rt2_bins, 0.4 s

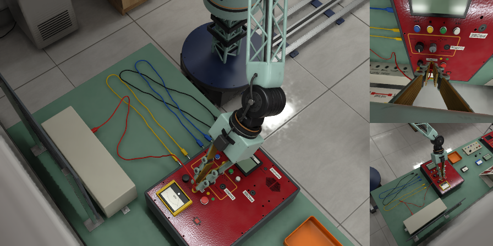R 821 716 148, 53 -5 -84, 9 100 0, 12. Base. Camera 1180 1069 1356, -32 -39 -87, -78 63 1

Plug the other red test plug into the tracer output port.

0 129 129 121 128 128 128 255 128 128 128
